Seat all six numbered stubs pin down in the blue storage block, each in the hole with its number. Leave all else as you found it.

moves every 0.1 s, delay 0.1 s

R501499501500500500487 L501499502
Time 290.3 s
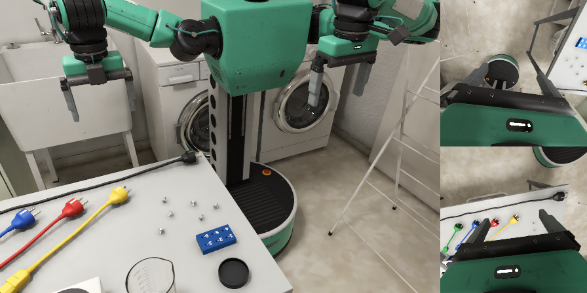C534 R438584403500600501592499540110e388527482 L565572400500600500409500459110e630546461

R506502499499498500500
R515506494498494499479
R527512488497492498500
R539518482497491498486
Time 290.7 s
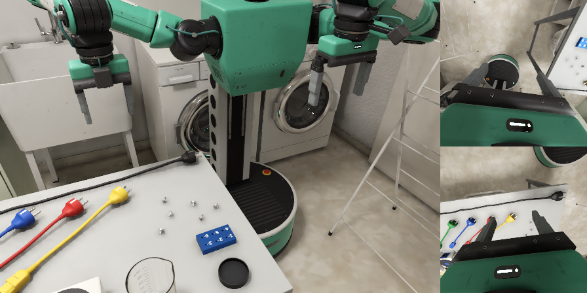C534 R443586401501600499589499545080e388529479 L565572400500600500409500459110e630546461

R541519481497491498500e503531454
R537518484498492498500
R534515486498494498486e515493471
R537516485497494498500e526466475
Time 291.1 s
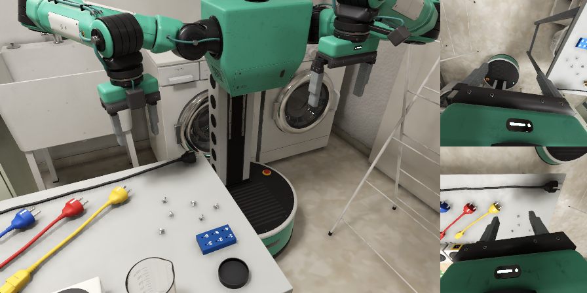C534 R459595393504600497583498556056e390539462 L565572400500600500409500459110e630546461

R542518482497493498500e533465469
R546521479497492498487e536474463 L501499501
R548523478497491497500
R548524479497491497488
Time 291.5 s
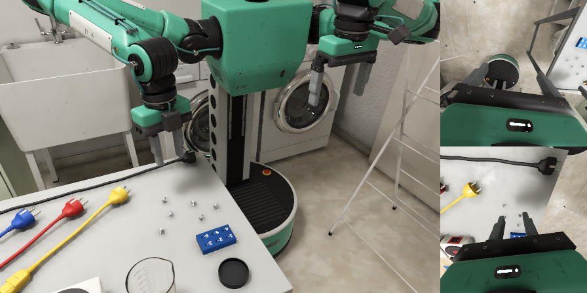C534 R475602385506600494578499563039e403525449 L565572400500600500409500459110e630546461

R545523480497492497500 L500499502
R540522483497493498493
R531520487497494498500
R521517491498496498500
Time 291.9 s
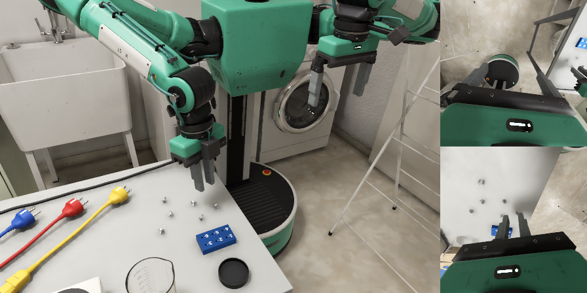C534 R494613376510599492570499572020e420521433 L565572400500600500409500459110e630546461

R511513496
R505509499499499499500
R502505501
R501503501
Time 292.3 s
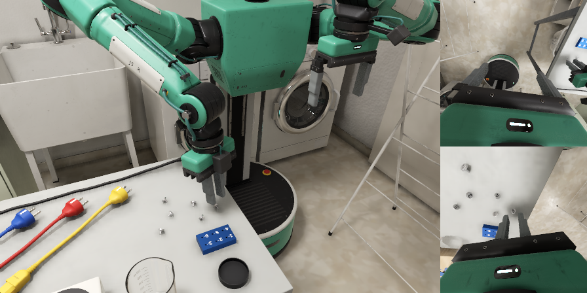C534 R500620373512599490567499575020e426523427 L565572400500600500409500459110e630546461

hold
hold
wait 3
R500498502
R501497503
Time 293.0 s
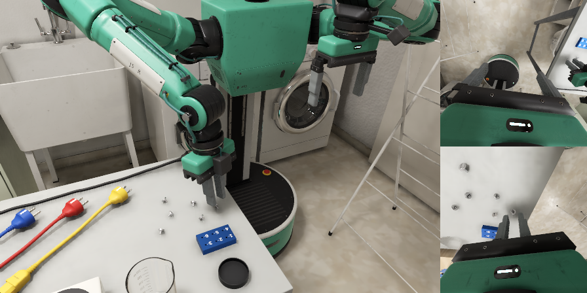C534 R500621373512599490567499575020e426523427 L565572400500600500409500459110e630546461

hold
hold
R500499501
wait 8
R497501504
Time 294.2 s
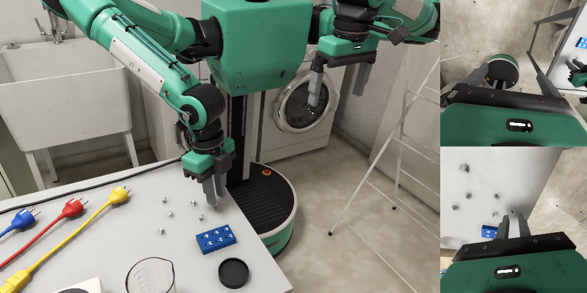C534 R500621374512599490567499575020e426523427 L565572400500600500409500459110e630546461

R494503506499500501500
R495503505
R499503503
hold
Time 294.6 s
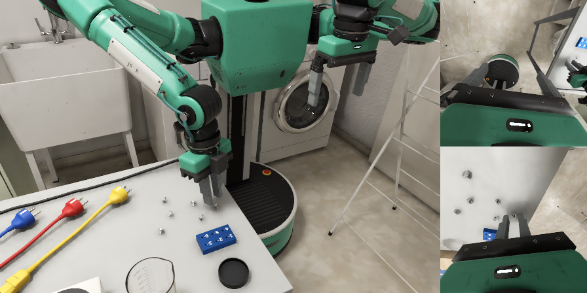C534 R498622375512599489566500575020e425523428 L565572400500600500409500459110e630546461

hold
R500499501
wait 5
R501502501
R501505501500500499500
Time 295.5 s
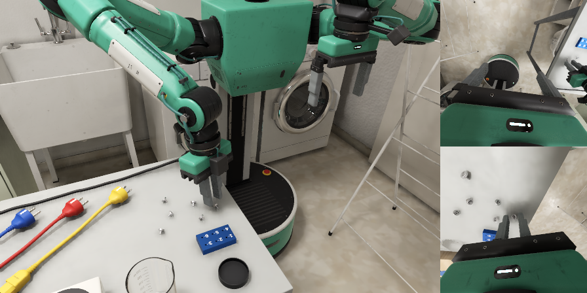C534 R498623375511599490567500575020e425523428 L565572400500600500409500459110e630546461

R500506501
R500505501
R501503502
R501502502
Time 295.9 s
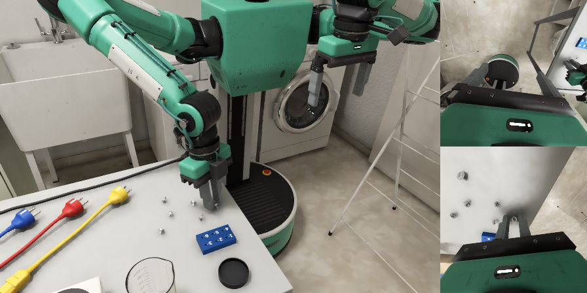C534 R498626375512599490567499575020e425524427 L565572400500600500409500459110e630546461

hold
R500499501
R500498501500500500479
hold
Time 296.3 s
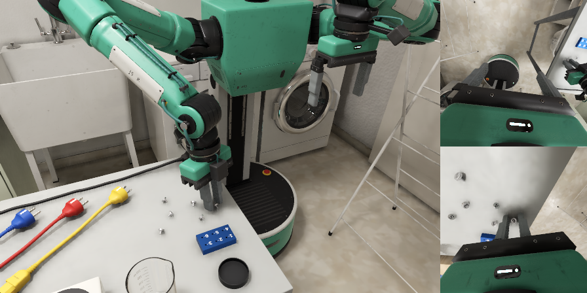C534 R498627375512599490566500575020e425525426 L565572400500600500409500459110e630546461

hold
hold
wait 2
R500490501501502500500
R500481501502505499500
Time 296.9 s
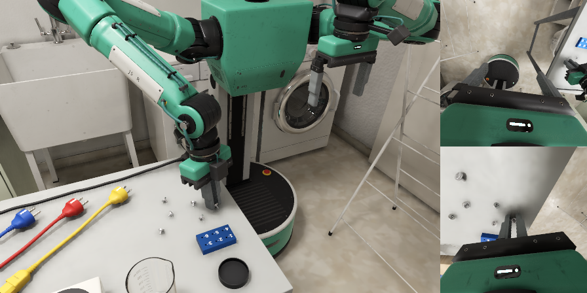C534 R498626375512599490567499575011e425525426 L565572400500600500409500459110e630546461

R500481499505512497500
R500485497509518494500
R500489496511522493500
R500492496511523493500
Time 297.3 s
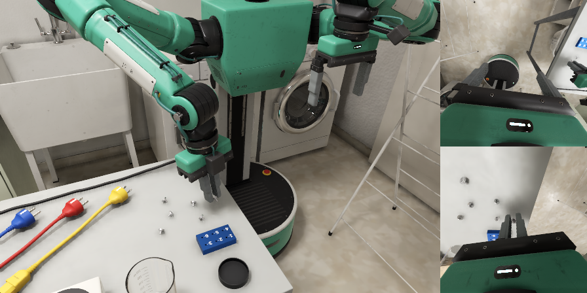C534 R498619374516599495578490562011e423524428 L565572400500600500409500459110e630546461

R501494495511523493500
R500494495511523493500
R500495494511522493500
R500495494511522493500
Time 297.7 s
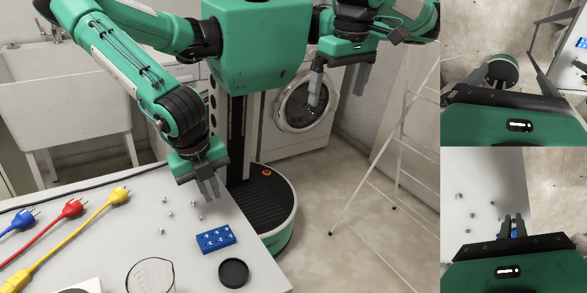C534 R498617372525597504591475532011e421527428 L565572400500600500409500459110e630546461

R500496494511523493500
R500496494511523493500
R499496493511523493500
R500497492511523493500
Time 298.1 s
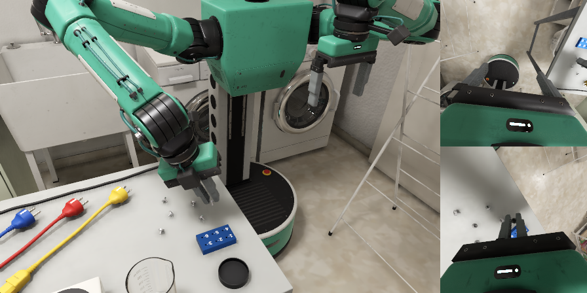C534 R498616368537592509593463494011e419530428 L565572400500600500409500459110e630546461

R500497492511523493500
R499497492510523493500
R499497493510522493500e493510501
R499497493511522493500e492513501
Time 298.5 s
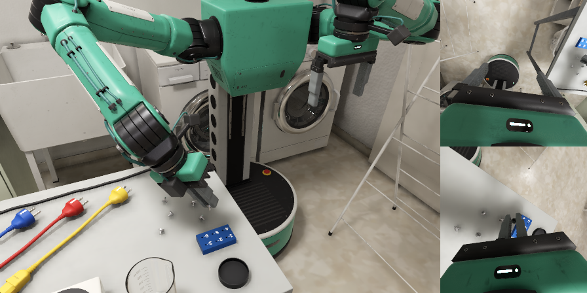C534 R497615364552585508577458452011e416533429 L565572400500600500409500459110e630546461

R499497492511523493500e493511501
R499497491511523493500e492512502
R499497491511523493500e491515502
R499498492510523493500e492511503
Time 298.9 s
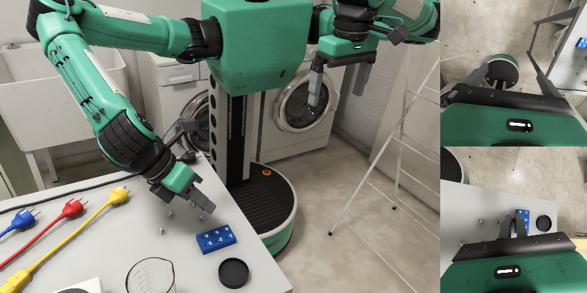C534 R497614360562578502550462422011e412538430 L565572400500600500409500459110e630546461

R499498492510523493500e493508503
R499498492511523493500e492512503
R498499492511522493500e493511503
R498500492511522493500e494507504
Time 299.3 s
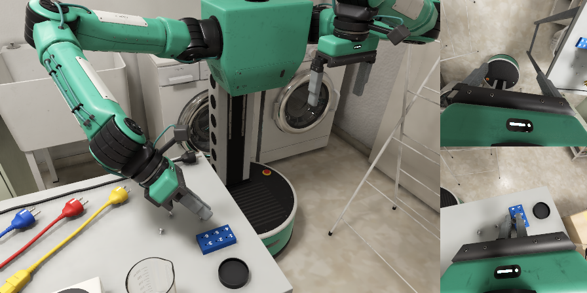C534 R496614356569572493520472406011e408543432 L565572400500600500409500459110e630546461

R498499493510522494500e495507503
R498500493510521494500e496504503
R498501494509519494500e498503501
R499502496507516496500e498506500
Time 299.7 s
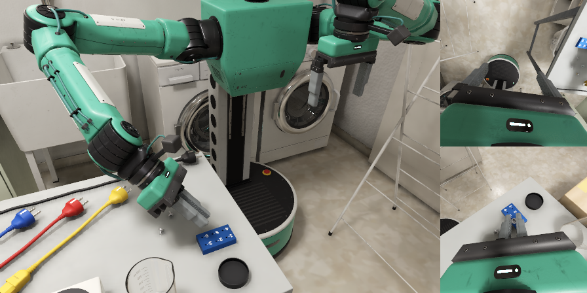C534 R495615352571567479481490402011e405545435 L565572400500600500409500459110e630546461

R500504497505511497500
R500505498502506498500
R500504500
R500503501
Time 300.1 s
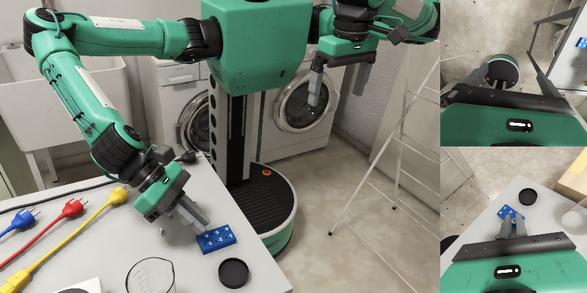C534 R494617350571565472464499407011e404547435 L565572400500600500409500459110e630546461

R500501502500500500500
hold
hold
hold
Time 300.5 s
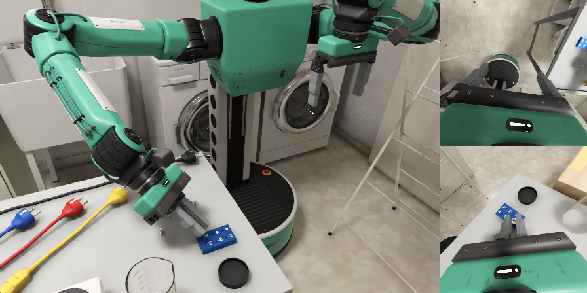C534 R494618350571565472464499407011e404548435 L565572400500600500409500459110e630546461

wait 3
R501498501502500504500
R501498502504500507500
R502500502504500507500
R501502501503500506500
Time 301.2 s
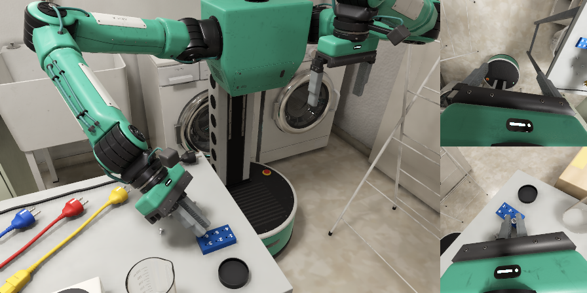C534 R495618350566570474464500407011e406544434 L565572400500600500409500459110e630546461

R500503501502500505500
hold
R501500502500500501500
hold
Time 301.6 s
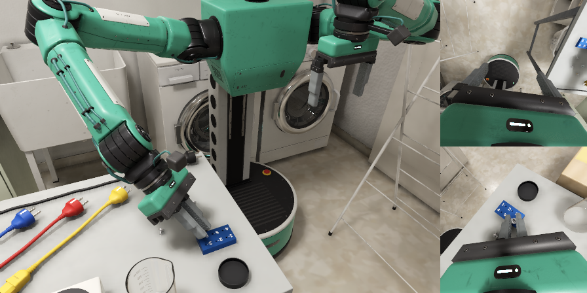C534 R495619349562575476464500407011e410540431 L565572400500600500409500459110e630546461

hold
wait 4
R500500501
R499502501
hold
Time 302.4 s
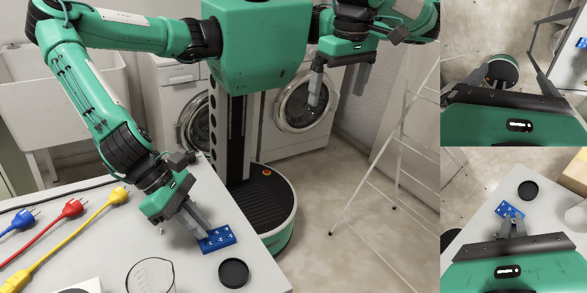C534 R495620350562575476464500407011e410540431 L565572400500600500409500459110e630546461

R500500502
hold
hold
R501499501
R501500501
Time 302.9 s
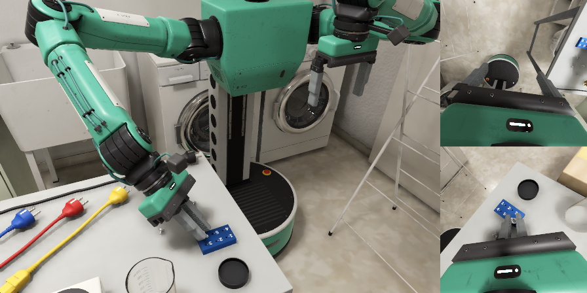C534 R494621350562575476464500407011e410540431 L565572400500600500409500459110e630546461

R501501502
R500501502
hold
hold
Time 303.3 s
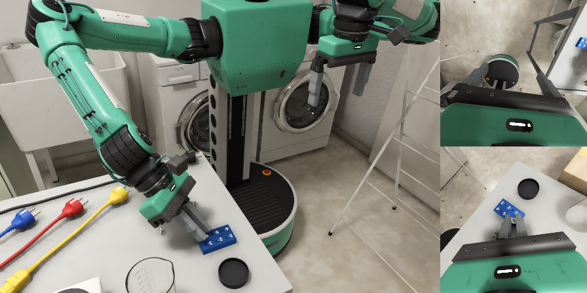C534 R494622350562575476464500407011e410540431 L565572400500600500409500459110e630546461

hold
R501499501
R501500501
hold
R500499502500500500510
R500498502500500500506
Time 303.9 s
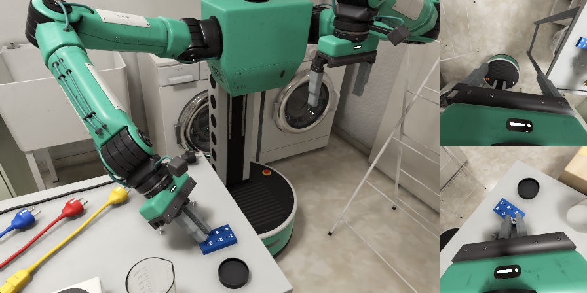C534 R495622350562575476464500407011e410541431 L565572400500600500409500459110e630546461

hold
hold
hold
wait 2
R500487502500499501500
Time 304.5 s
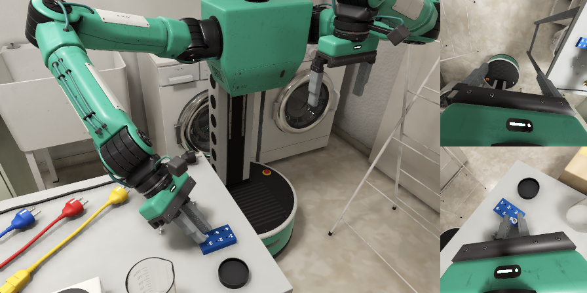C534 R494622350562575476464501407017e410541431 L565572400500600500409500459110e630546461

R499476503499497503500
R496476507498491509500
R493482511498486515500
R491489512498483517500
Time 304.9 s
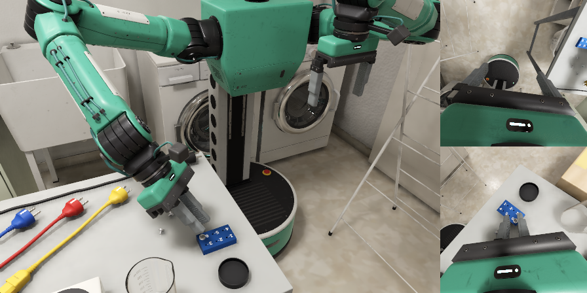C534 R494616350560577478468498405017e411536432 L565572400500600500409500459110e630546461

R490496513498482518500
R488500514498483518500
R488501515498483518500
R488502516498482518500
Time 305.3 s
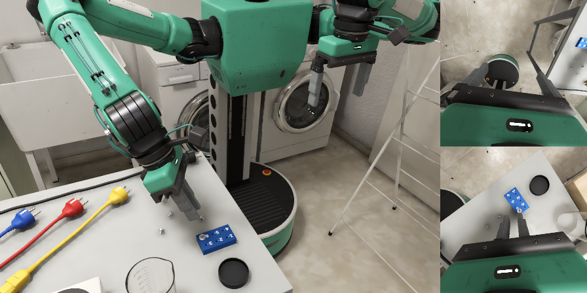C534 R490612355543590489495490401017e416527432 L565572400500600500409500459110e630546461

R488503516497482518500
R487504515497482518500
R487505514498483518503
R487506514498483518500
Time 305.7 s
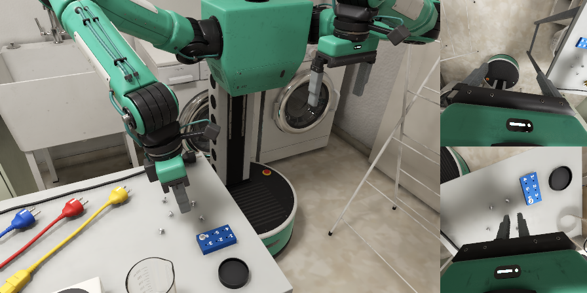C534 R483614362517598494528489405017e422520432 L565572400500600500409500459110e630546461

R489507513498484517500
R491508511498487514500
R493509509499489511500e511498494
R495510506499493507500e503506493
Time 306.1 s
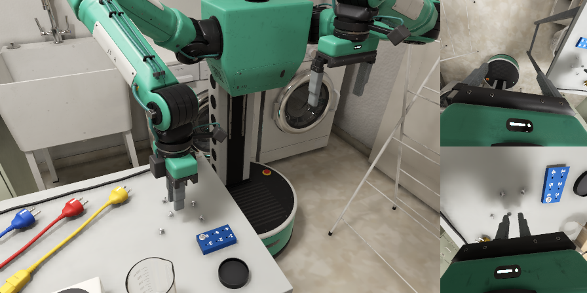C534 R478618367494599492552496414020e429514431 L565572400500600500409500459110e630546461

R498510503499497503500e499510493
R499507502
R500504501500500500500
R501501501
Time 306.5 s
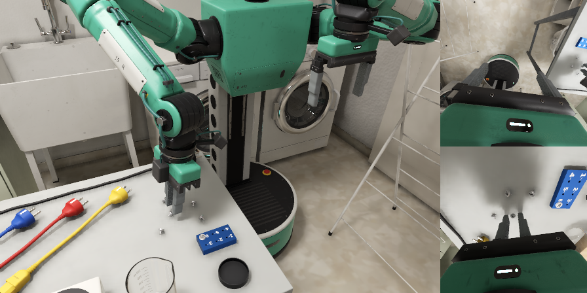C534 R477622368488599491558499418020e429516430 L565572400500600500409500459110e630546461

hold
hold
hold
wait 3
R500502503500503500500
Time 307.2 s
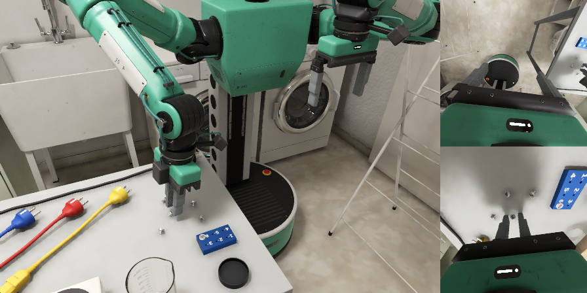C534 R477623368488599491558499418020e429517429 L565572400500600500409500459110e630546461

R500505503500505500500
R500506503
R500504502
R500503501
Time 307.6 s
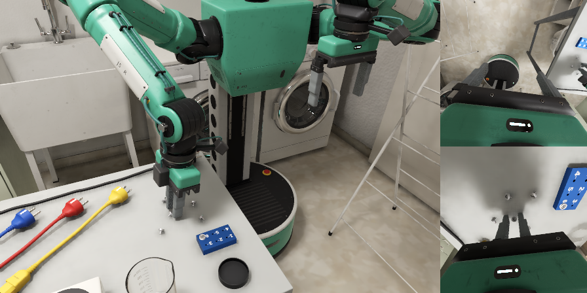C534 R477625369487599491554500416020e430517429 L565572400500600500409500459110e630546461

hold
R501500501
R501499501500500500480
hold
hold
